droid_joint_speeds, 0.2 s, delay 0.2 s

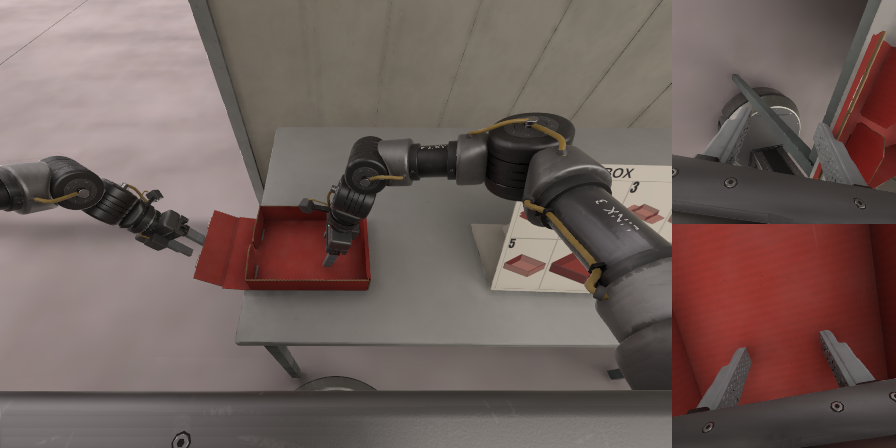R joints 78 6 -105 86 -58 -7 77, 489 19 817, 0 26 -96, 100 -1 0, 73. L joints 82 56 -116 90 -40 21 -55, 489 349 821, 0 -50 -86, -1 -86 50, 65. Torso joints 763. Base. Head 0 55. Camera 120 0 1448, 58 0 -82, 0 -100 0

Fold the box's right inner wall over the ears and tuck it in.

[-0.01, 0.00, -0.01, -0.01, 0.01, -0.01, -0.01, 0.34, 0.12, -0.03, 0.06, 0.23, -0.08, -0.11, 0.23, 0.40, 0.008, 0.000, 0.000, 0.00, 0.00, 0.00]
